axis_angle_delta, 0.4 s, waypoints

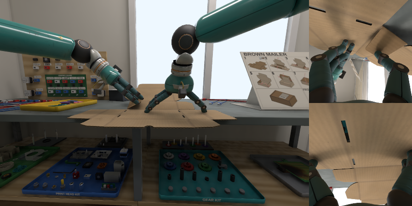R 604 -58 800, 41 4 -91, -3 100 3, 126, tips 0 -102 125, 12 103 128, -12 100 130. L 624 88 853, 19 -72 -67, 96 26 -1, 68, tips 0 43 146, 12 -42 147, -12 -42 147. Base. Head 2 8. Camera 178 3 895, 99 3 -14, 3 -100 0

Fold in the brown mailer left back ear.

right position: -0.1 0.0 -1.1; rotation: -0.72 0.69 0.00 1.3; thumb: 0.0 1.2 1.0; index: 0.0 -1.4 0.9; middle: 0.0 -1.3 0.8
left position: -0.4 0.9 0.9; rotation: 0.00 0.00 1.00 3.3; gripper: 4.8; thumb: 0.0 -0.9 -0.1; index: 0.0 0.9 0.0; middle: 0.0 0.9 0.0
base: 0.0 0.0 0.0
head: -0.1 0.0
